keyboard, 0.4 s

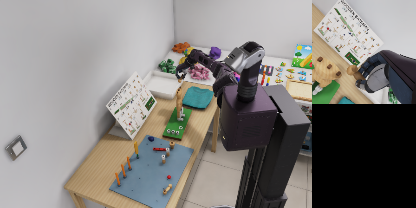R 86 1018 1492, 0 100 0, -94 0 33, 11, tips 12 26 104, 20 51 104, 5 47 105, -9 36 47, -18 35 43. Base. Camera 1335, -5 63 77, 100 8 0

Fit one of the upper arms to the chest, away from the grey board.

> a2 f8 s10 q2 x11
